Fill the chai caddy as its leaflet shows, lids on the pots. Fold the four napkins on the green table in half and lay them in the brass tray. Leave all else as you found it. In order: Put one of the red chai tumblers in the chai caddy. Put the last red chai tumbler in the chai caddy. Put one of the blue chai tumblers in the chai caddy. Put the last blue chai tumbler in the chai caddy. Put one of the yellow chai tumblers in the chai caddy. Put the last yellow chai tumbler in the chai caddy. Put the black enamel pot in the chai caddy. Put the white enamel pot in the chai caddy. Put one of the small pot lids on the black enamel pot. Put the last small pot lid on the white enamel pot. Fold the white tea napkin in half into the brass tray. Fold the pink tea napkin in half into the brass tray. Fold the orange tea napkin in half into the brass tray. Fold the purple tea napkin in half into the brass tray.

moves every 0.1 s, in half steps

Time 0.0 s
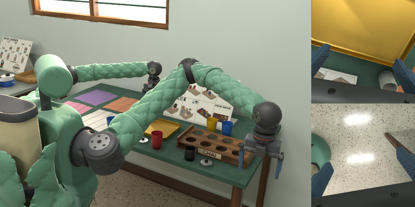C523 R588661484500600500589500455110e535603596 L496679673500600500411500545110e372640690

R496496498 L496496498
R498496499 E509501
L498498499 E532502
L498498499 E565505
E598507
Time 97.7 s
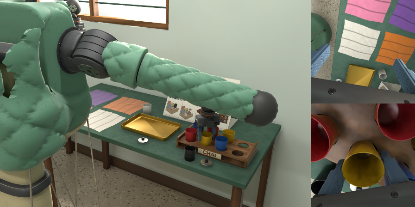C523 R562695602500600500597500522059e579600483 L385603708500600500551500586110e264563670

hold
hold
hold
R499500499500500500517
hold
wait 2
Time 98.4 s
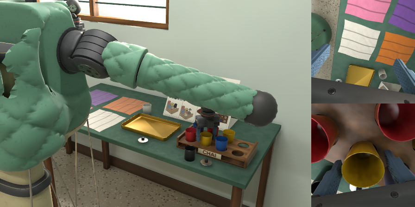C523 R562695602500600500597500523076e579600483 L385603708500600500551500586110e264563670

R499496499
hold
hold
hold
R499482499
R499464499
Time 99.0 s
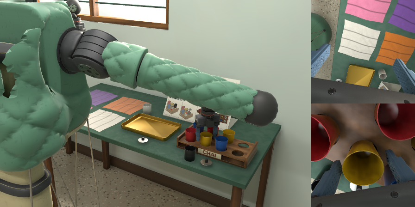C523 R562693602500600500597500523076e579600483 L385603708500600500551500586110e264563670

R499440499
R497424497500498500500
R487422488500494500500
R474436478500490500500
R463462469497482500500
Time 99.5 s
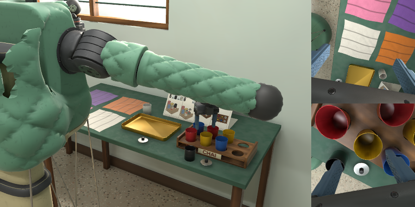C523 R558676599500600500596500528076e580592478 L385603708500600500551500586110e264563670

R456488462499472501500
R450506457500468500500
R449512452500468500500
R447512454500470500500
R449512455500472500500
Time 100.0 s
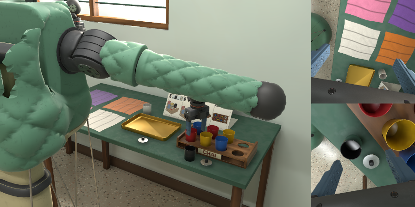C523 R545678588500600500584500554076e579589471 L385603708500600500551500586110e265563670

R459508465499478501500
R471504476499484501500
R487502488500492500500
R494500495
hold
hold
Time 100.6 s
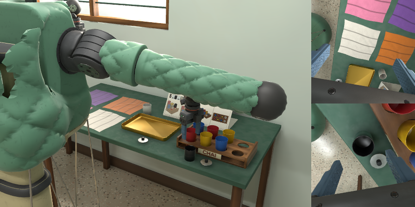C523 R540680584500600500578500562076e579588469 L385603708500600500551500586110e265563670

R499510499
R499524499
R499544499
R499558499e500528524
R497566497
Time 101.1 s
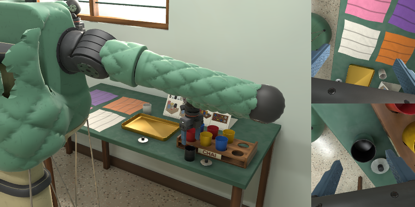C523 R540689583500600499578500562076e579591471 L385603708500600500551500586110e265563670

R499564499
R499550499
R499532499
R498514496
hold
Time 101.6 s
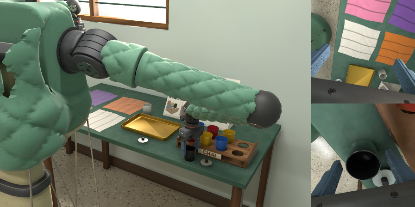C523 R540701583500600500578500562076e578597473 L385603708500600500551500586110e265563670

R499498499
hold
R499498499500502500495
R499496499
R499496499500500500500
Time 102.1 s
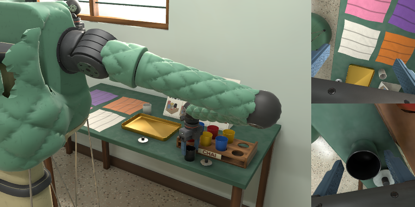C523 R540701583500600500579500561071e578597473 L385603708500600500551500586110e265563670

R499496499500498500495
hold
R499498499500500500495
hold
R499498499500500500495
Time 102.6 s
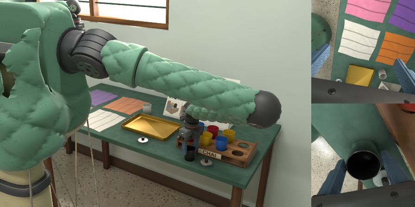C523 R540701583500600499579501562056e578597473 L385603708500600500551500586110e265563670

hold
R499496499501500499495
hold
R499498499500500500495
hold
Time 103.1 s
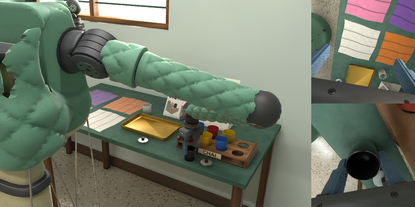C523 R540701583500600500579500562053e578597473 L385603708500600500551500586110e265563670

R499498499500500500495
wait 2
R499482499
R499464499
R499440499
R499422499
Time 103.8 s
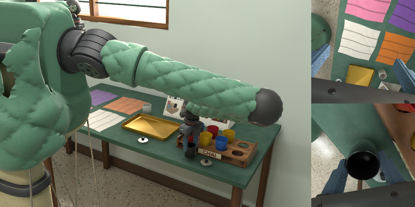C523 R540694583500600500579500562053e578594472 L385603708500600500551500586110e265563670

R497410500
R500406500
R511410502
R528420505
R553446511
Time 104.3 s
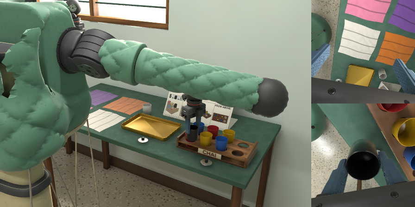C523 R543671584500600500579500562053e579584467 L385603708500600500551500586110e265563670

R576476516
R590492518
R591496519
R590496518
R587496518
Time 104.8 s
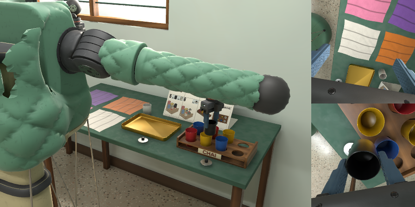C523 R566669589499600500579501562053e579582467 L385603708500600500551500586110e265563670

R587496518e505510524
R588496519e507510528
R587496518
R588496519
R587496518
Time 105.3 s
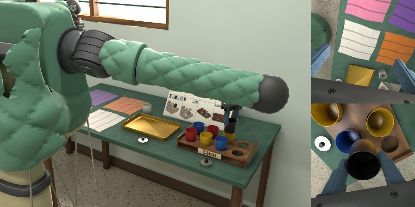C523 R590668595499600500579501562053e580583472 L385603708500600500551500586110e265563670

R584500518
R576520515
R557542512
R533564506
R509570503
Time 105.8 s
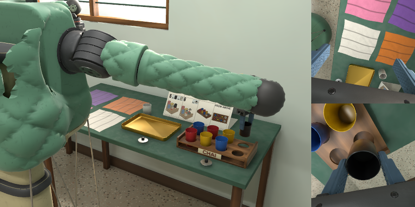C523 R608678599499600500579501562053e581590479 L385603708500600500551500586110e264563670

R497560500
R496540499
R494518497
R496502499
hold
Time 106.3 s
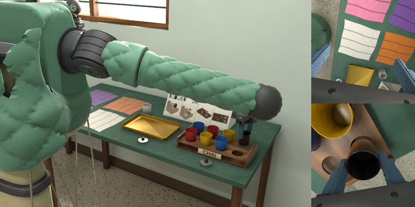C523 R608688599500600500579500562053e580594481 L385603708500600500551500586110e264563670

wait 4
R497494497
hold
hold
hold
R497498500
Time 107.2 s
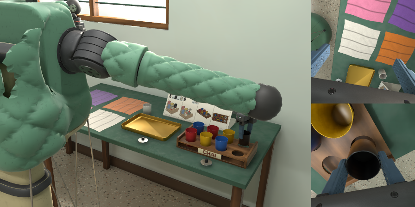C523 R608688598500600500579500562053e580593481 L385603708500600500551500586110e264563670

R497502500
R497508500
R497510500
R496512499
R496512499
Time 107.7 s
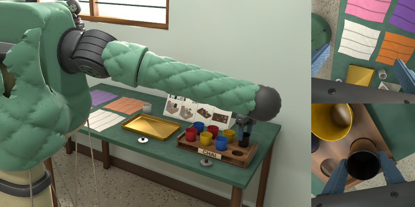C523 R608691599500600500579500562053e580595481 L385603708500600500551500586110e264563670

R497508500
R497504500
hold
hold
R499496499
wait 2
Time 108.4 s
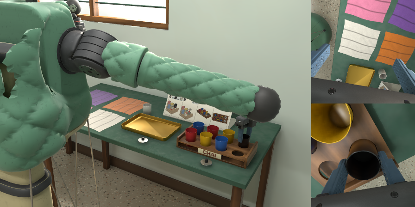C523 R608693599500600500579500562053e580596482 L385603708500600500551500586110e264563670

R497498500
R496504499
R497510497
R499512499501502499500e501508517
R499514499
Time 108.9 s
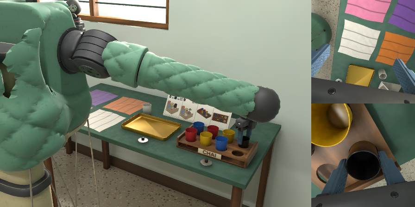C523 R608696599500600500579500561053e580596483 L385603708500600500551500586110e264563670

R499512499
R499510499
R499506499
hold
hold
R499496499500500500520
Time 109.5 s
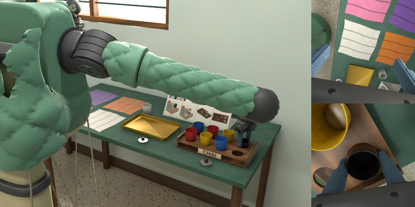C523 R608698599500600500579499561053e580597483 L385603708500600500551500586110e264563670

hold
hold
hold
hold
hold
R496480499
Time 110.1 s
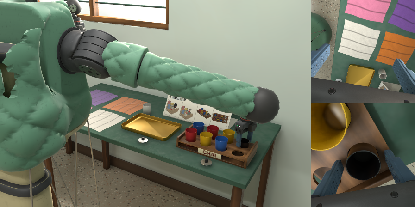C523 R608698599500600500579500561073e580597483 L385603708500600500551500586110e264563670

R496460499
R499434499
R499416499
R497404500
R493402502
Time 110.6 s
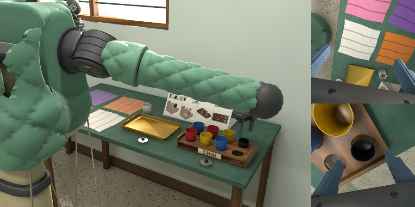C523 R608681599501600500579499561073e581591479 L385603708500600500551500586110e264563670

R478410518
R460426534
R440456550
R430480561e505524559
R423494565
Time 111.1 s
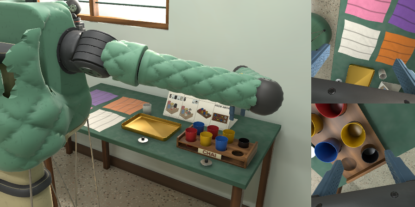C523 R597666609500600500579500561073e582590484 L385603708500600500551500586110e264563670

R425496567
R422498564
R425496564
R423496565
R422498567
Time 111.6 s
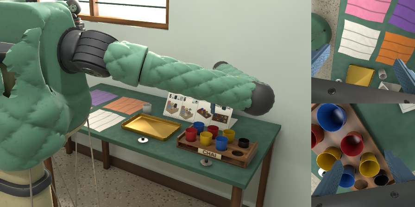C523 R577666627500600500579500561073e581598500 L385603708500600500551500586110e264563670

R423498565500498500500e492530582
R425498564
R423498565
R426498562
R425498564
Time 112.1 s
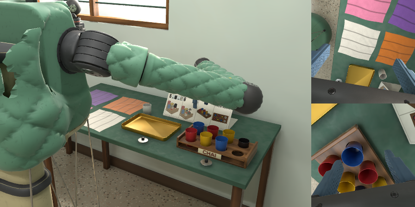C523 R556667644500600500579500562073e578605519 L385603708500600500551500586110e264563670

R425498564
R423498565e474524590
R427496564
R426498565
R426500562
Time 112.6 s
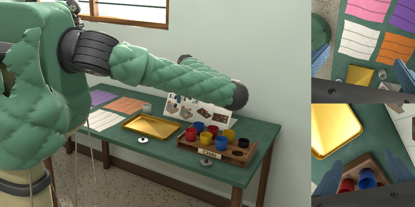C523 R536667662500600500579500562073e572611540 L385603708500600500551500586110e264563670

R425498564
R426500565501500501504
R428504566e454516591
R432508565e451512591
R432510565
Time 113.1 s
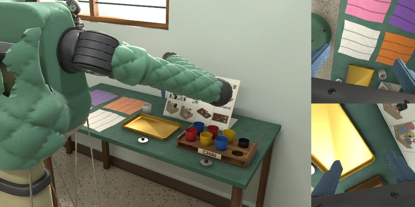C523 R517668680500600500579500562077e561616561 L385603708500600500551500586110e264563670

R432514565
R432516568
R436518566
R433520569
R436522566
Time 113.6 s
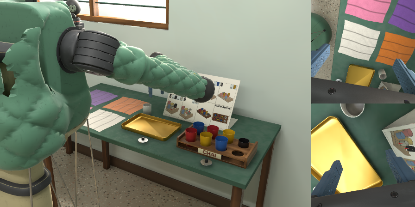C523 R499674699500600500579500562077e547620581 L385603708500600500551500586110e264563670

R437524565
R446522559e431502572
R458514545
R471506531
R488504513
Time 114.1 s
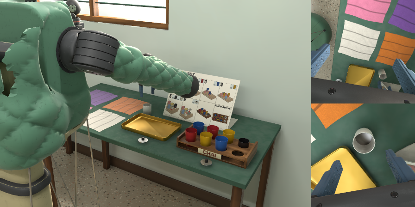C523 R485679713500600500579500562077e533621595 L384603708500600500551500586110e264563670

R494498503
hold
hold
hold
hold
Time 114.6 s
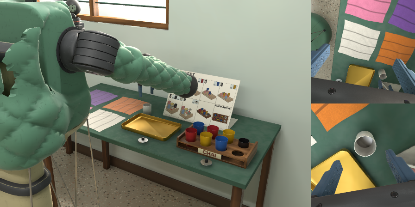C523 R484679714500600500579500562077e532621596 L385603708500600500551500586110e264563670

R503498497
R504498496
R504498496
hold
hold
hold
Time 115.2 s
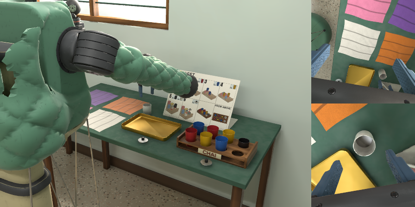C523 R485680714500600500579500562077e532621595 L385603708500600500551500586110e264563670

R500510497
R501524499
R501544499
R503556500
R503568497
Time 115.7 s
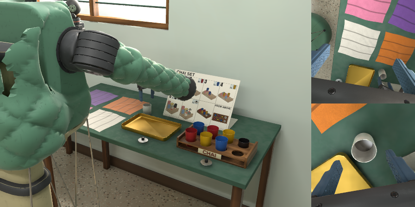C523 R485689714500600500579500562077e530624595 L385603708500600500551500586110e264563670

R501564499500500500500
R501548499
R501532499
R503514497
R500502497
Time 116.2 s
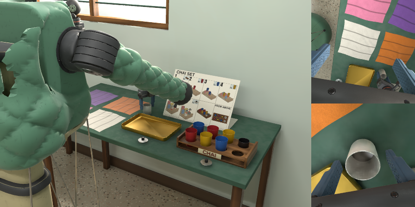C523 R486701715500600500579500562077e526629595 L385603708500600500551500586110e264563670

Re487492518
hold
hold
R501498496500500500495
hold
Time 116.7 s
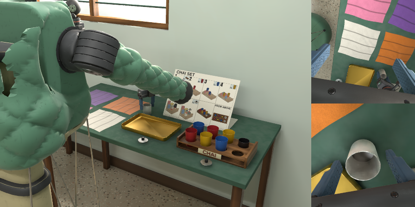C523 R485701715500600500579500562076e527628595 L385603708500600500551500586110e264563670

hold
R500496497500500500495
hold
R500496497500500500495
hold
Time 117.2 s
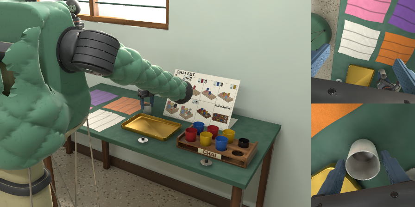C523 R485701715500600500579500562062e527628595 L385603708500600500551500586110e264563670

R500498497500500500495
hold
R501496499500500500495
R501496499
R500496497501500499495
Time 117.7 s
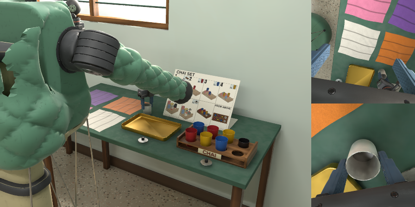C523 R486701715500600499579500562053e527628595 L385603708500600500551500586110e264563670

hold
hold
hold
hold
R500482497
R501462499
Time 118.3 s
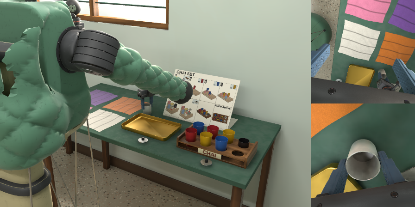C523 R485700715501600500579499562053e527628595 L385603708500600500551500586110e264563670

R501438499
R501422496
R500408497
R503406497499500501500
R507406493
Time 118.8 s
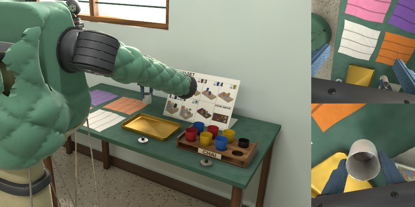C523 R486680715501600500579500562053e532621596 L385603708500600500551500586110e264562670

R513416482e517466505
R531438461e533476485
R547466440e544492462
R558488428
R561494425
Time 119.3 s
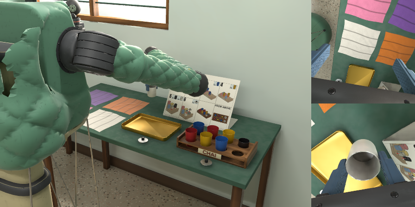C523 R495667704500600500579500562053e544616586 L385603708500600500551500586110e264563670

R559498424
R558500426
R558500428
R558496428
R558498426e540492436
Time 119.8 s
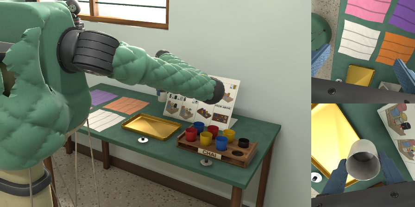C523 R511667685500600500578500562053e558617567 L384603708501600500551500586110e264563670

R558498426
R559496427
R559498427
R559498427
R559498427
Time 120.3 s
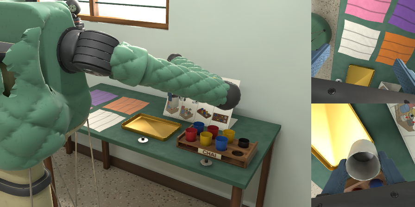C523 R527667665500600500579500562053e569614546 L385603708500600500551500586110e264563670

R558496428
R559498427
R558498426
R558498426e521478433
R559498427e520474434
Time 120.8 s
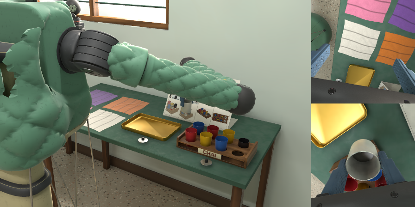C523 R542667646500600500579500562053e576609524 L385603708500600500551500586110e264563670

R559496427
R558498428
R559498427
R557496427
R559498424
